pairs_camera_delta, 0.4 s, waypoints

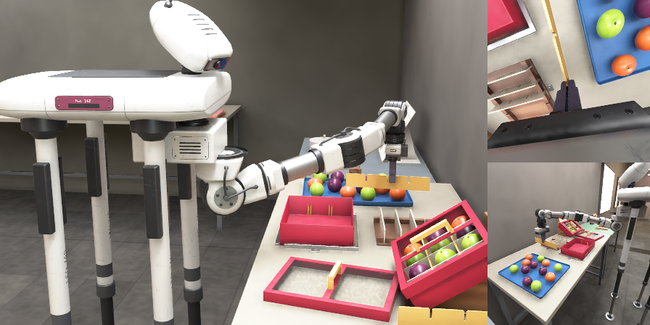R 485 53 1919, 3 97 24, 25 -24 94, 2. Base. Camera 1481, -1 -97 -24

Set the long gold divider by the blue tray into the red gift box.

position x=-40 y=-8 z=-36 rotation rx=+0.5 ry=+17.1 rz=+4.4 grip=-2 | base forward=+0 left=+0 turn_left=+0.0
